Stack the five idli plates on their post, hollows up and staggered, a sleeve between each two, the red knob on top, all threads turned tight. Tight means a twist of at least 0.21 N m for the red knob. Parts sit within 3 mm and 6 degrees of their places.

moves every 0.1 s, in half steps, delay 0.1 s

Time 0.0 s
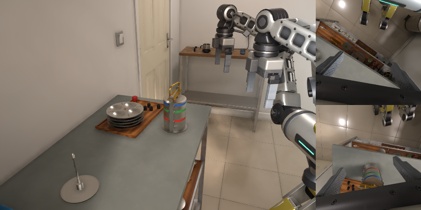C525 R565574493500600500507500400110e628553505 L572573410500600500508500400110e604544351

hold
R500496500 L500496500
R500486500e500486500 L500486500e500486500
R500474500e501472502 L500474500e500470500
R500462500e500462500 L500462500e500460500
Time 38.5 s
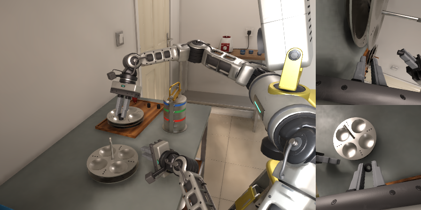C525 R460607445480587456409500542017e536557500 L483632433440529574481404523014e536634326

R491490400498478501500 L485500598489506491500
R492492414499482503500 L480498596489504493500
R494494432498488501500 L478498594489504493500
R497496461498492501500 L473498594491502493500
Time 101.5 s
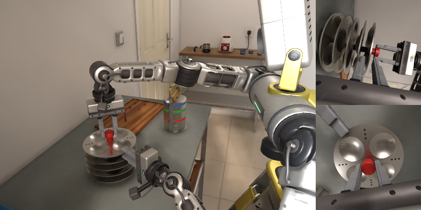C525 R456608418500600500401500483031e522563446 L470614404428500569500400500017e546629305

R500500500500608500500e501492497
R501500502500608500500
R503500501500608500500
R502500499500608500500
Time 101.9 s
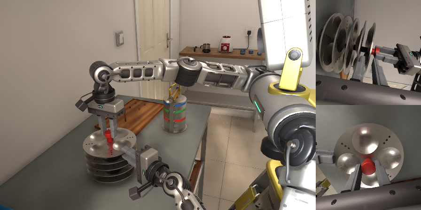C525 R456608419500600500421500561031e522562446 L470614404428500569500400500017e546629305

R501500497500606500500
R501500497500606500500
R501500497500608500500
R499500498500608500500
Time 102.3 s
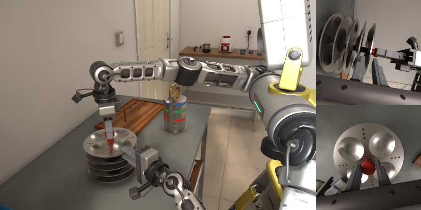C525 R456608419500600500501500600031e523562446 L470614404428500569500400500017e546629305

R501500497500608500500
R501500497500608500500
R499500498500606500500
R499500498500606500500
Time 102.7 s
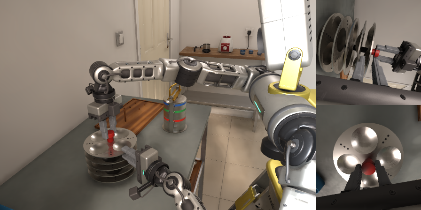C525 R456608418500600500566499575031e523562445 L470614404428500569500400500017e546629305

R500500500500608500500
R500500500500608500500
R498500501500608500500
R498500501500608500500
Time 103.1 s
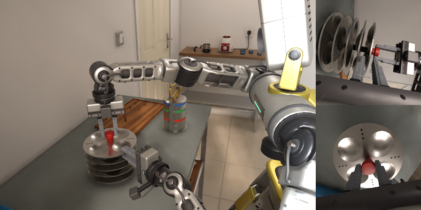C525 R456608418501600500600499502031e523562444 L470614404428500569500400500017e546629305

R499500503500608500500
R499500503500608500500
R499500503500600500500
R499500503500562500500
